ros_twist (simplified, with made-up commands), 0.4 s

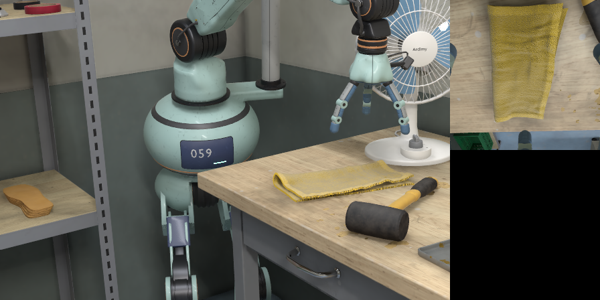R 515 302 939, -8 -2 -100, 97 -25 -7, 142, tips 0 -82 147, 71 41 147, -71 41 147. Camera 1977 -165 1337, -95 11 -28, 12 99 -5

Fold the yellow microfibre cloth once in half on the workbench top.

twist: {linear: {x: -0.008, y: -0.037, z: 0.053}, angular: {x: 0.00, y: -0.10, z: -0.20}}
gripper: {position: 0.142}
thumb: {thumb_x: 0.000, thumb_y: 0.000, thumb_z: 0.000}
index: {index_x: 0.000, index_y: 0.000, index_z: 0.000}
middle: {middle_x: 0.000, middle_y: 0.000, middle_z: 0.000}
